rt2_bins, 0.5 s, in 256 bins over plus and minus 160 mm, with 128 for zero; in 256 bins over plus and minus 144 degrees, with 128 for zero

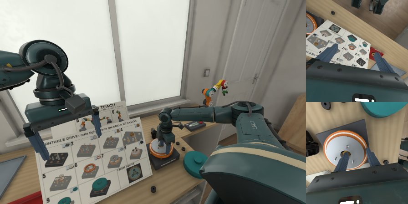R 400 -426 90, 0 0 -100, -95 30 0, 52. L 412 -65 356, 0 0 -100, 0 100 0, 110. Base. Camera 98 -62 575, 68 -62 -40, -67 -74 0

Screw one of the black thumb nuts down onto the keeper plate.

0 133 75 130 128 128 133 161 128 128 128 128 128 128 0 128 128 128
